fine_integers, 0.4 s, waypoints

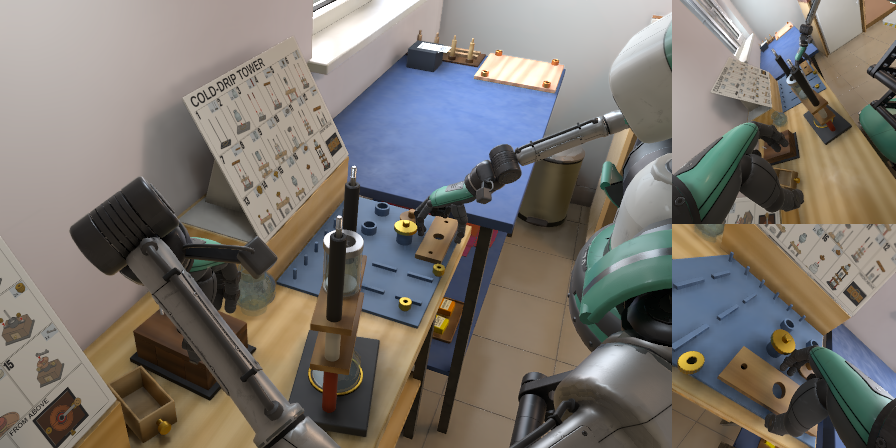R 387 -431 808, 0 -1 -100, 100 1 0, 66, tips 15 6 124, 24 87 126, 6 87 125, -10 40 66, -22 39 60. L 490 298 1100, 0 0 -100, -21 98 0, 66, tips 15 -6 124, 24 -86 125, 6 -87 126, -10 -40 66, -21 -39 60. Base. Camera 186 704 1565, 31 -78 -55, -92 -40 4
38695,-43127,80843,22035,22301,-44,6567,1480,627,12425,2359,8702,12564,614,8687,12537,-990,4039,6618,-2160,3903,5952,48995,29773,110006,3332,-31225,-35,6553,1533,-614,12443,2401,-8646,12545,632,-8687,12571,-987,-4014,6588,-2146,-3870,5975,0,0,0

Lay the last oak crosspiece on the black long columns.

38705,-43113,80345,22033,22297,-35,6430,1484,825,12423,2367,8695,12560,613,8546,12538,-995,4045,6651,-2146,3893,5977,48988,29778,110011,3331,-31224,-33,6553,1550,-596,12441,2398,-8663,12545,629,-8704,12573,-989,-4019,6576,-2124,-3872,5987,2,-1,-1
